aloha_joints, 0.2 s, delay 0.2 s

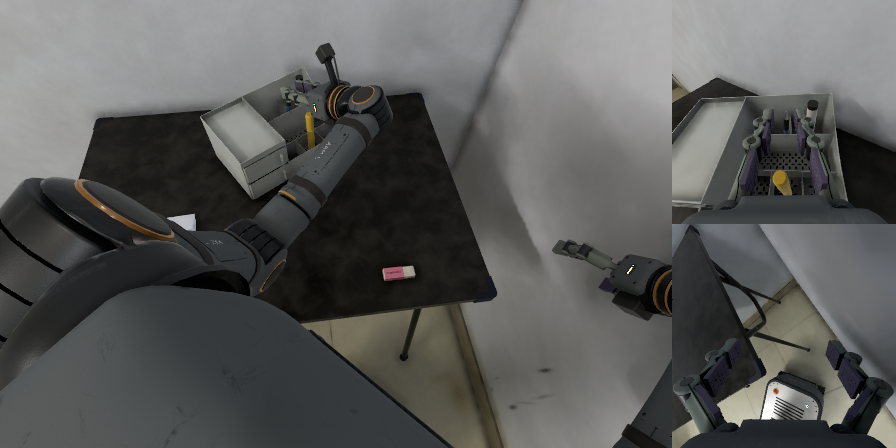R joints 14 5 99 33 -86 1, 572 -135 841, 40 47 -79, 18 -88 -43, 106. L joints 20 12 83 -57 -86 -110, 552 508 907, 13 93 -34, 98 -17 -8, 27. Torso joints 682. Camera 108 43 1400, 41 32 -86, 62 -78 0
[0.357, 0.215, 1.440, -0.988, -1.493, -1.926, 0.25, 0.239, 0.095, 1.733, 0.581, -1.499, 0.013, 1.00, 0.682]

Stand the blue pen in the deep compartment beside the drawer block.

[0.378, 0.115, 1.604, -1.084, -1.590, -2.084, 0.25, 0.239, 0.094, 1.733, 0.581, -1.499, 0.013, 1.00, 0.682]
